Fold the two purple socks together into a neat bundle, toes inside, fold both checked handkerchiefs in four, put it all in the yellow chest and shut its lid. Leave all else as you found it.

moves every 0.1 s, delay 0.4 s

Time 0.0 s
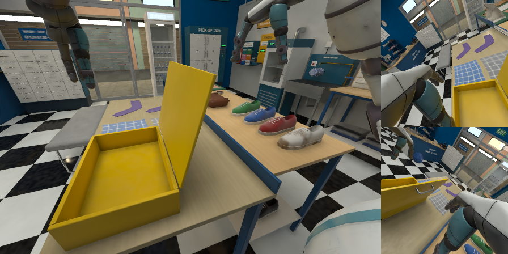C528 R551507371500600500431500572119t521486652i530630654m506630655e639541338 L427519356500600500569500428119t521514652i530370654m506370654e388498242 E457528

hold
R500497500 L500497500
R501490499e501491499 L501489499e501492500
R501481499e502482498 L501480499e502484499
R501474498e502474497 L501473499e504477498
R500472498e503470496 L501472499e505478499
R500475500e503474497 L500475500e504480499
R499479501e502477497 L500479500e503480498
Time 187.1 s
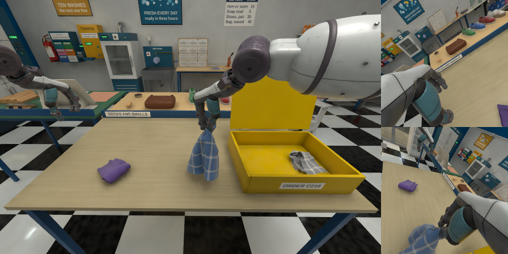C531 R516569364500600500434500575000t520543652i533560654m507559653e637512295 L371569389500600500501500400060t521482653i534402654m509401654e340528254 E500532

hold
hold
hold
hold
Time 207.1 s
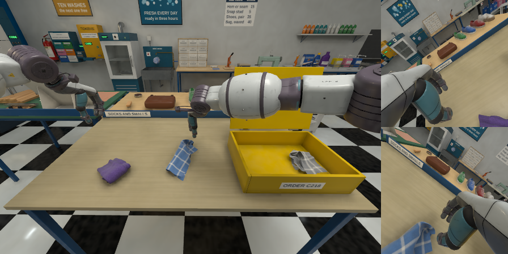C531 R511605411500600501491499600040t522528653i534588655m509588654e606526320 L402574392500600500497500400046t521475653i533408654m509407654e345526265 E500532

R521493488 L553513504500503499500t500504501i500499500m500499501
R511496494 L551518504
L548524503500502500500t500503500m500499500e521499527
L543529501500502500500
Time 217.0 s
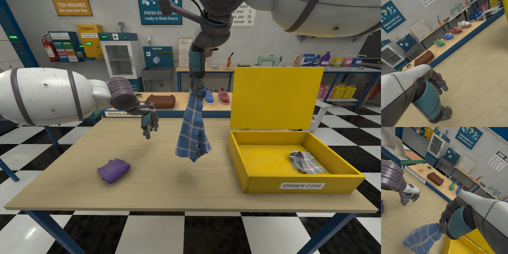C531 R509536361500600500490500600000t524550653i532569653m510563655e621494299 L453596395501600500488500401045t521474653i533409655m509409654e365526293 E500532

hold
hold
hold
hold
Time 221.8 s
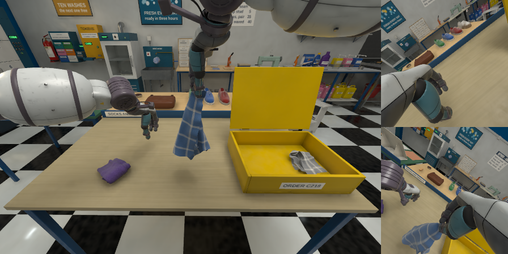C531 R509536361500600500490500600000t524550653i532569653m510563655e621494299 L453596395501600500488500401045t521474653i533409655m509409654e365526293 E500532

hold
hold
hold
hold
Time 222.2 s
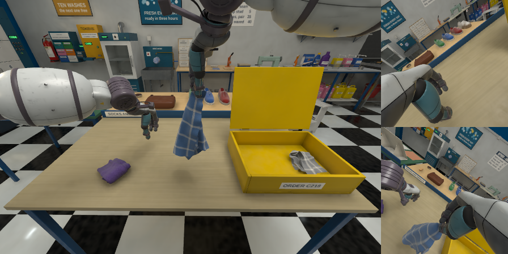C531 R509536361500600500490500600000t524550653i532569653m510563655e621494299 L453596395501600500488500401045t521474653i533409655m509409654e365526293 E500532

hold
hold
hold
hold
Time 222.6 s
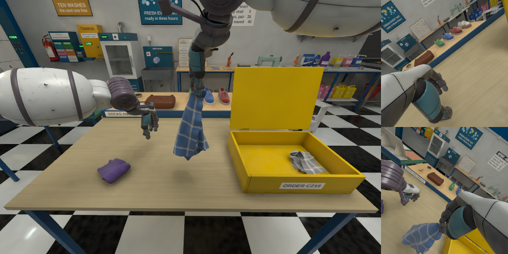C531 R509536361500600500490500600000t524550653i532569653m510563655e621494299 L453596395501600500488500401045t521474653i533409655m509409654e365526293 E500532

hold
hold
hold
hold
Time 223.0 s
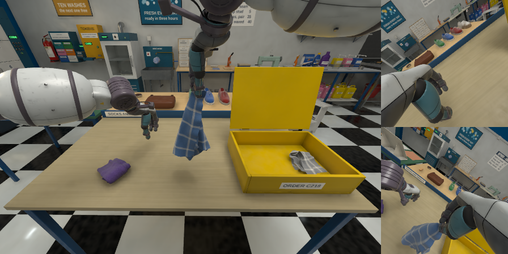C531 R509536361500600500490500600000t524550653i532569653m510563655e621494299 L453596395501600500488500401045t521474653i533409655m509409654e365526293 E500532

hold
hold
hold
hold
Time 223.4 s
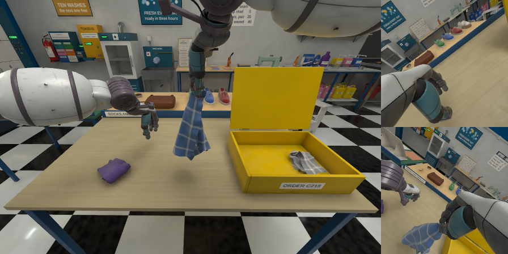C531 R509536361500600500490500600000t524550653i532569653m510563655e621494299 L453596395501600500488500401045t521474653i533409655m509409654e365526293 E500532

hold
hold
hold
hold
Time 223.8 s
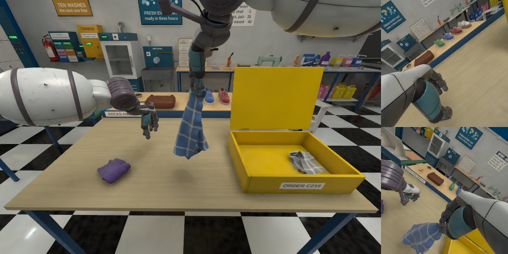C531 R509536361500600500490500600000t524550653i532569653m510563655e621494299 L453596395501600500488500401045t521474653i533409655m509409654e365526293 E500532

hold
hold
hold
hold
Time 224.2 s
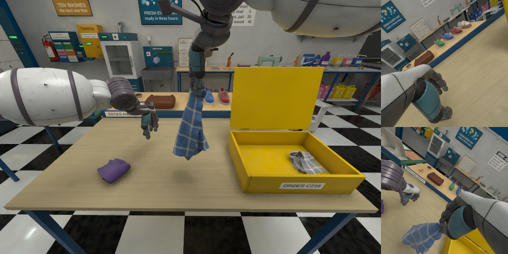C531 R509536361500600500490500600000t524550653i532569653m510563655e621494299 L453596395501600500488500401045t521474653i533409655m509409654e365526293 E500532

hold
hold
hold
hold
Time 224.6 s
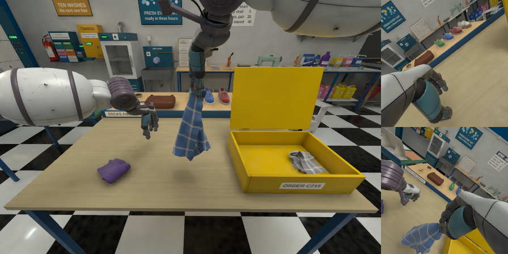C531 R509536361500600500490500600000t524550653i532569653m510563655e621494299 L453596395501600500488500401045t521474653i533409655m509409654e365526293 E500532

hold
hold
hold
hold
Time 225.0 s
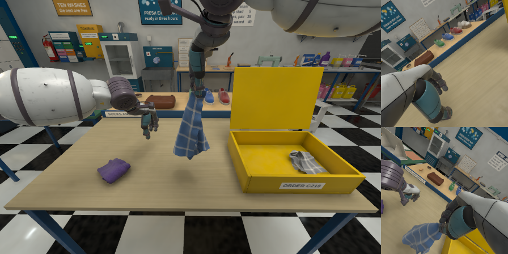C531 R509536361500600500490500600000t524550653i532569653m510563655e621494299 L453596395501600500488500401045t521474653i533409655m509409654e365526293 E500532

hold
hold
hold
hold
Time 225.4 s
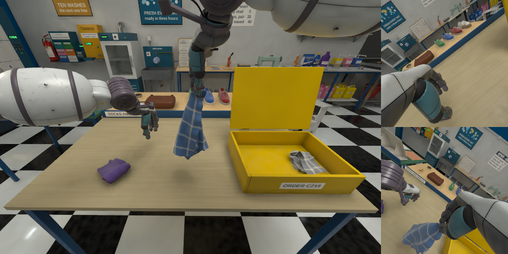C531 R509536361500600500490500600000t524550653i532569653m510563655e621494299 L453596395501600500488500401045t521474653i533409655m509409654e365526293 E500532

hold
hold
hold
hold
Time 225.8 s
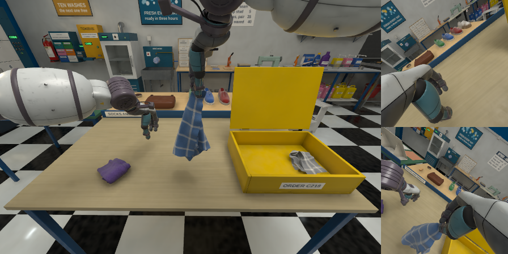C531 R509536361500600500490500600000t524550653i532569653m510563655e621494299 L453596395501600500488500401045t521474653i533409655m509409654e365526293 E500532

hold
hold
hold
hold
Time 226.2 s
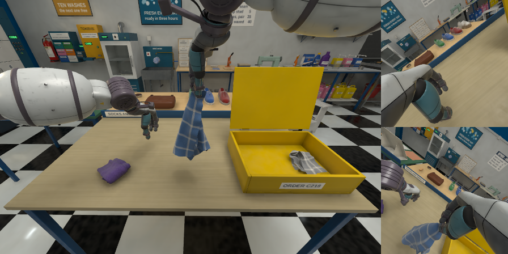C531 R509536361500600500490500600000t524550653i532569653m510563655e621494299 L453596395501600500488500401045t521474653i533409655m509409654e365526293 E500532

hold
hold
hold
hold
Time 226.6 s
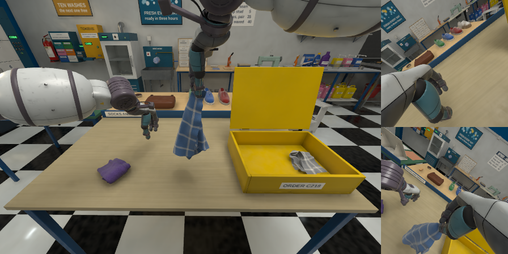C531 R509536361500600500490500600000t524550653i532569653m510563655e621494299 L453596395501600500488500401045t521474653i533409655m509409654e365526293 E500532

hold
hold
hold
hold
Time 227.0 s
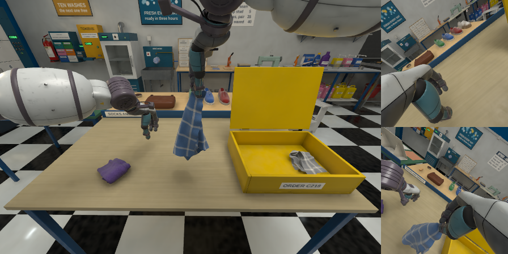C531 R509536361500600500490500600000t524550653i532569653m510563655e621494299 L453596395501600500488500401045t521474653i533409655m509409654e365526293 E500532

hold
hold
hold
hold
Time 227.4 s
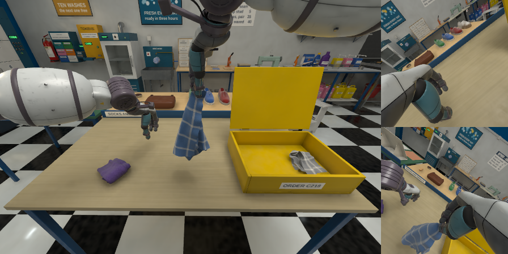C531 R509536361500600500490500600000t524550653i532569653m510563655e621494299 L453596395501600500488500401045t521474653i533409655m509409654e365526293 E500532

hold
hold
hold
hold
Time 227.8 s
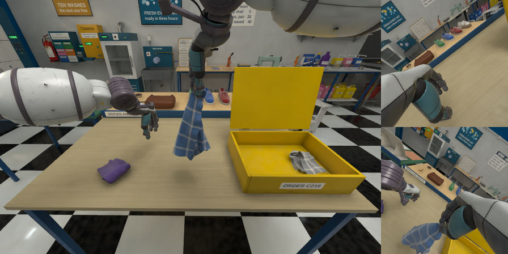C531 R509536361500600500490500600000t524550653i532569653m510563655e621494299 L453596395501600500488500401045t521474653i533409655m509409654e365526293 E500532

hold
hold
hold
hold
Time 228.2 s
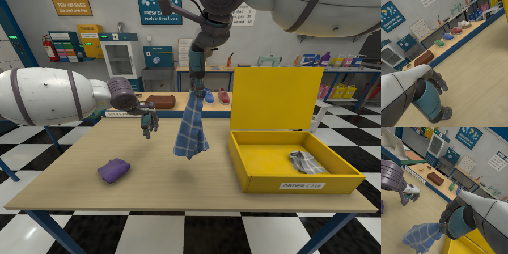C531 R509536361500600500490500600000t524550653i532569653m510563655e621494299 L453596395501600500488500401045t521474653i533409655m509409654e365526293 E500532

hold
hold
hold
hold
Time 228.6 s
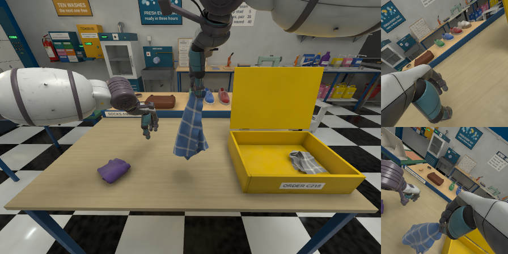C531 R509536361500600500490500600000t524550653i532569653m510563655e621494299 L453596395501600500488500401045t521474653i533409655m509409654e365526293 E500532

hold
hold
hold
hold
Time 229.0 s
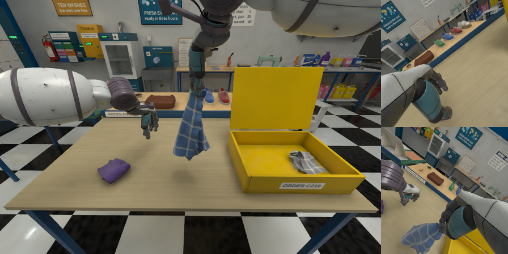C531 R509536361500600500490500600000t524550653i532569653m510563655e621494299 L453596395501600500488500401045t521474653i533409655m509409654e365526293 E500532

hold
hold
hold
hold
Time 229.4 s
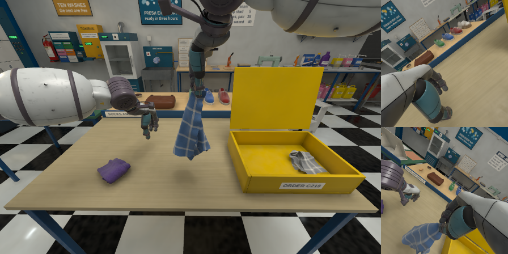C531 R509536361500600500490500600000t524550653i532569653m510563655e621494299 L453596395501600500488500401045t521474653i533409655m509409654e365526293 E500532

hold
hold
hold
hold
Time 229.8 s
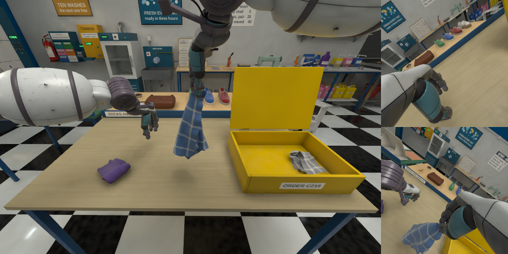C531 R509536361500600500490500600000t524550653i532569653m510563655e621494299 L453596395501600500488500401045t521474653i533409655m509409654e365526293 E500532

hold
hold
hold
hold
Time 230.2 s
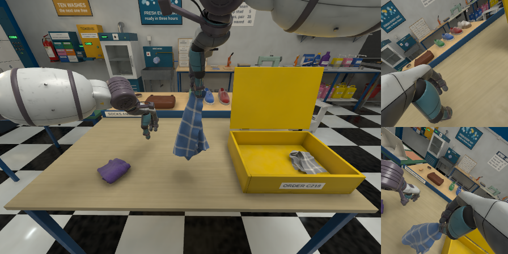C531 R509536361500600500490500600000t524550653i532569653m510563655e621494299 L453596395501600500488500401045t521474653i533409655m509409654e365526293 E500532

hold
hold
hold
hold
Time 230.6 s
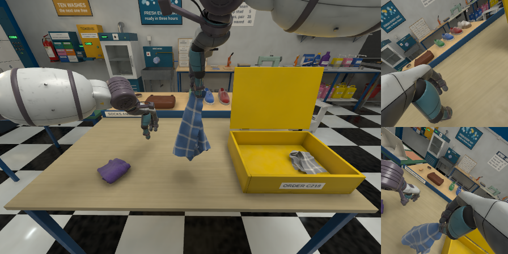C531 R509536361500600500490500600000t524550653i532569653m510563655e621494299 L453596395501600500488500401045t521474653i533409655m509409654e365526293 E500532

hold
hold
hold
hold
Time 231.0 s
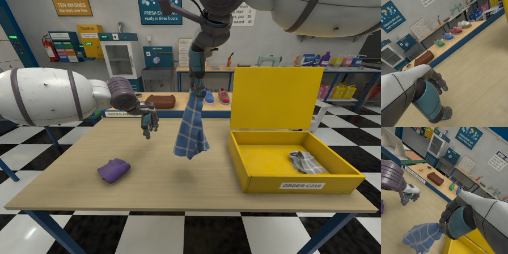C531 R509536361500600500490500600000t524550653i532569653m510563655e621494299 L453596395501600500488500401045t521474653i533409655m509409654e365526293 E500532

hold
hold
hold
L499496489501493497500
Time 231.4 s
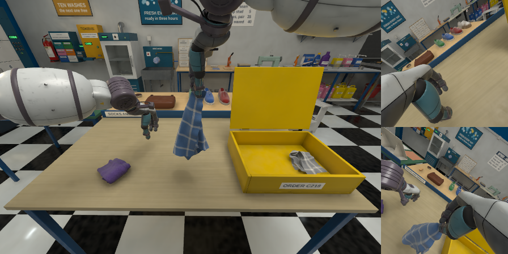C531 R509536361500600500490500600000t524550653i532569653m510563655e621494299 L453596395501600500488500401045t521474653i533409655m509409654e365526293 E500532

L498491477502486493500t500504500i500496500m500496500e487497485
L498487466503483492500t500508500i500493500m500493500
R499499498 L499485460502483492500t500510500i500490500m500490500
L500485457502483492500t500511500i500490500m500490500
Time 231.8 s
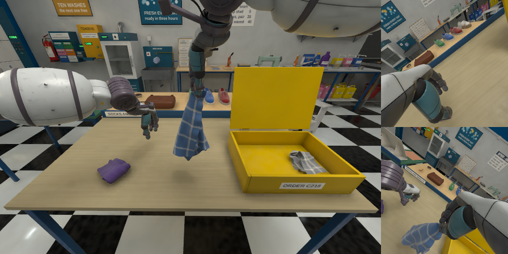C531 R509536361500600500490500600000t524550653i532569653m510563655e621494299 L453596395501600500489500401045t521474653i533409655m509409654e365526293 E500532

L501485458502483492500t500508500i500492500m500492500
L506487458501483492500t500505500e489496485
L513487460501483492500e497492494
L523489463501483492500
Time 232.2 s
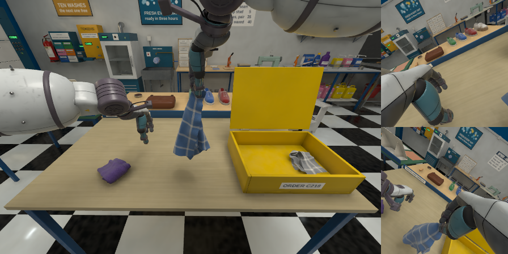C531 R509536361500600500490500600000t524550653i532569653m510563655e621494300 L453591381512599505513504401062t521483653i533401655m509400654e358526285 E500532

L531492468501483492500
L537495475501483492500
L541497482501484493500
L544499488500488495500e539489540
